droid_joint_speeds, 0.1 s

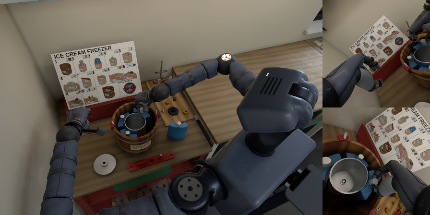R joints 90 14 -108 90 -129 57 -109, 584 37 189, 3 -5 -100, 93 36 1, 14, tips 15 31 124, 23 61 126, 6 60 125, -10 43 56, -22 42 51. L joints 81 75 -86 103 92 -29 -7, 590 314 296, 29 -18 -94, -80 49 -34, 32, tips 14 -24 124, 24 -70 125, 6 -71 125, -10 -40 66, -21 -39 60. Torso joints 723. Base. Camera 11 409 1063, 47 -41 -78, -60 -80 6

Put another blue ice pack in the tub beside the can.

[-0.10, -0.03, -0.05, -0.05, -0.12, -0.05, 0.07, 1.00, 0.000, 0.000, 0.000, 0.000, 0.000, 0.000, 0.000, 0.000, 0.000, 0.000, 0.000, 0.000, 0.000, 0.000, 0.000, 0.00, 0.01, 0.00, 0.01, 0.00, 0.00, 0.00, 0.67, 0.000, 0.000, 0.000, 0.000, 0.000, 0.000, 0.000, 0.000, 0.000, 0.000, 0.000, 0.000, 0.000, 0.000, 0.000, 0.000, 0.000, 0.000, 0.00]
